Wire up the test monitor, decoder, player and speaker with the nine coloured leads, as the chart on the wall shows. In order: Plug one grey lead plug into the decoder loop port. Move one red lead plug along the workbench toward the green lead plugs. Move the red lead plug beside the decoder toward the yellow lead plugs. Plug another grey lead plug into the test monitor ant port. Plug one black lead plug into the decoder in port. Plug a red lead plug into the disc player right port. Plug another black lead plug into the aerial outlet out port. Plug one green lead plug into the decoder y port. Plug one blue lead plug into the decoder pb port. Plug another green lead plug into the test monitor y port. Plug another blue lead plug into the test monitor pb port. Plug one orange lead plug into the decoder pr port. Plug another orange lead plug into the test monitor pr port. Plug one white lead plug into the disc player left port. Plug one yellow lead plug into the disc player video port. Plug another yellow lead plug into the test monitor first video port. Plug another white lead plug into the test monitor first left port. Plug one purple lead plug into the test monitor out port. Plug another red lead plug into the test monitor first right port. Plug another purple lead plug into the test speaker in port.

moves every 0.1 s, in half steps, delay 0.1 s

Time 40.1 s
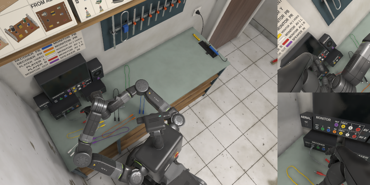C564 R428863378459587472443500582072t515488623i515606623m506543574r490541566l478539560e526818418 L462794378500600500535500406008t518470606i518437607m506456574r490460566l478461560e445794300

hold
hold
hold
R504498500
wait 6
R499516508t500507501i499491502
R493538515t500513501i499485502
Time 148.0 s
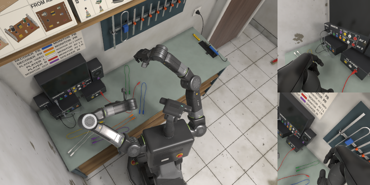C564 R526769435500600500430500571008t518531606i518564608m507543574r490540566l478539560e602771404 L478850404483586549594500533048t515496624i515411624m507456574r490460566l479461560e449789350

B506482421
B505483425
B505485433
B505486439
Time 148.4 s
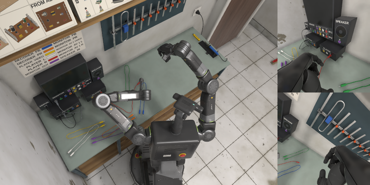C564 R561769447500600500448500585008t518531606i518564608m507543574r490540566l478539560e627771399 L507850427494586551599500511048t515496624i515411624m507456574r490460566l479461560e466789381

B504488448
B503491458
B502494470
B502496482
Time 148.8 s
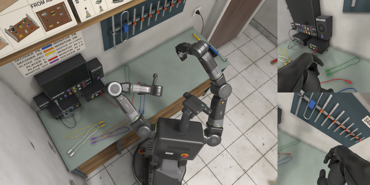C564 R586769449500600500461500592008t518531606i518564608m507543574r490540566l478539560e643771392 L529849438502586551600500496048t515496624i515411624m507456574r490460566l479461560e481789400

hold
hold
hold
hold
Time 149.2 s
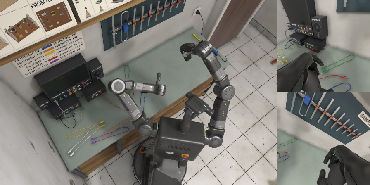C564 R590769450500600500464500593008t518531606i518564608m507543574r490540566l478539560e646771391 L534849440504586551600500492048t515496624i515411624m507456574r490460566l479461560e485789403

hold
hold
hold
L502500500502494496500
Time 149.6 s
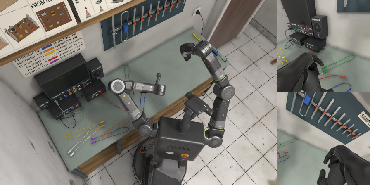C564 R590769450500600500464500593008t518531606i518564608m507543574r490540566l478539560e646771391 L534849440504586551600500492048t515496624i515411624m507456574r490460566l479461560e485789403

L504502502501486488500
L506504506503478480500e495518508
L507506508504470474500
L507510512506460467500e491534515
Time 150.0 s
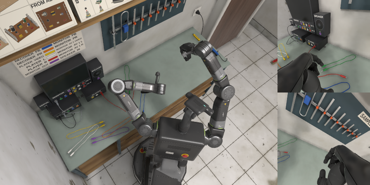C564 R590769450500600500464500593008t518531606i518564608m507543574r490540566l478539560e646771391 L534850441506585552600493500048t515496624i515411624m507456574r490460566l479461560e485790404

L507514512505450464500e489538517
L505516514503438458500e485546517
L503518514501428456500e483548515
L499520512499420454500e483556513
